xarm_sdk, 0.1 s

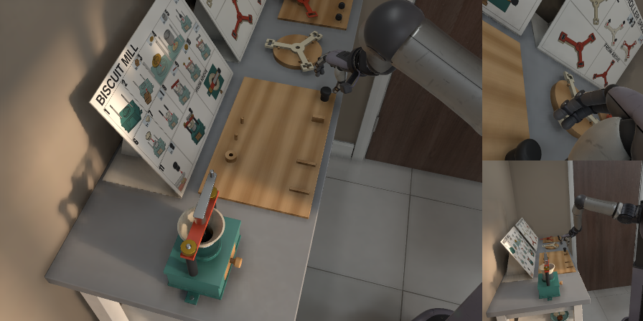R 21 -670 73, 2 -19 -98, 4 -98 19, 48, tips 13 9 104, 20 70 105, 5 70 105, -9 34 55. Base. Camera 668 -31 893, -32 -52 -79, -85 53 -1
arm.set_servo_cartesian([21.1, -670.3, 73.5, 168.9, -0.4, 2.6])
arm.set_gripper_position(509)
arm.move_thumb(12.9, 8.8, 104.3)
arm.move_index(19.9, 69.7, 105.3)
arm.move_middle(5.3, 69.7, 105.4)
arm.move_ring(-8.8, 34.2, 55.2)
base.move(0.0, 0.0, 0.0)

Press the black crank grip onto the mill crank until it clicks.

arm.set_servo_cartesian([21.2, -670.2, 69.0, 168.9, -0.1, 2.3])
arm.set_gripper_position(492)
arm.move_thumb(12.8, 11.4, 104.3)
arm.move_index(19.9, 67.1, 105.3)
arm.move_middle(5.3, 67.2, 105.4)
arm.move_ring(-8.8, 34.2, 56.1)
base.move(-0.1, 0.1, 0.0)
